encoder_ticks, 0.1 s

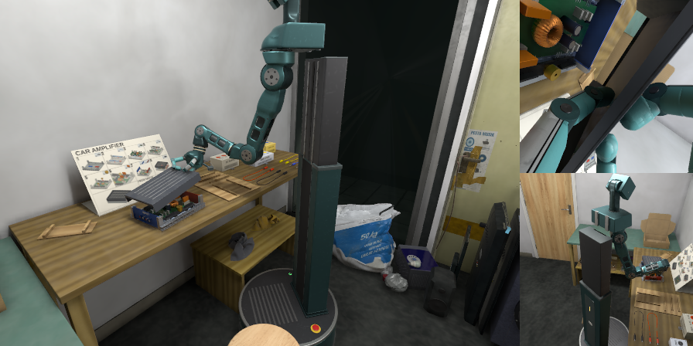R joints 38 14 99 28 -109 -72, 500 -97 989, 64 65 -41, 32 26 91, 10, tips 0 1 152, 17 10 113, -17 10 112. Torso joints 765. Base. Camera 389 1072 1422, -20 -91 -35, -98 22 0
2479,2211,3169,2363,806,1232,10,0,1,152,17,10,113,-17,10,112,765,0,0,2048

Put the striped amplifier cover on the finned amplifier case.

2481,2209,3152,2365,816,1219,19,0,12,144,18,10,114,-18,10,113,766,0,0,2048
